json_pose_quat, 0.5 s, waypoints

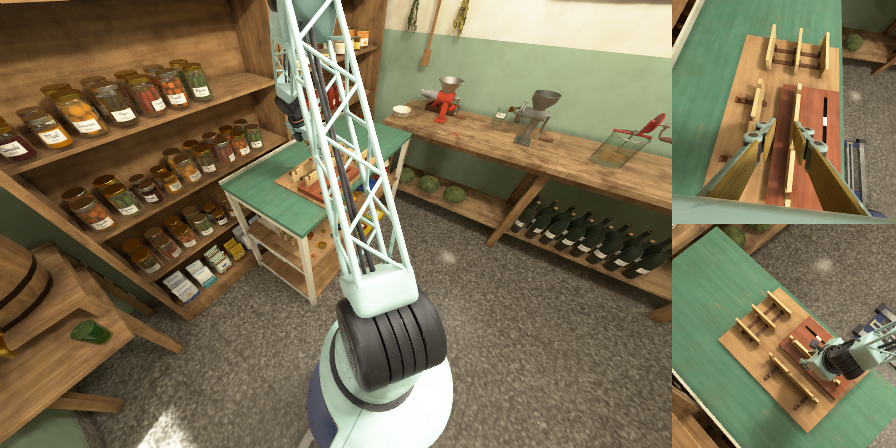R 714 -640 151, 1 -43 -90, -100 0 -1, 34. Camera 25 147 768, 40 -54 -74, -81 -59 0
{"arm": {"position": [0.714, -0.640, 0.151], "rotation": [0.155, 0.689, -0.690, 0.159], "gripper": 0.034}}

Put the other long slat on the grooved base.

{"arm": {"position": [0.791, -0.639, 0.127], "rotation": [0.146, 0.691, -0.694, 0.142]}}
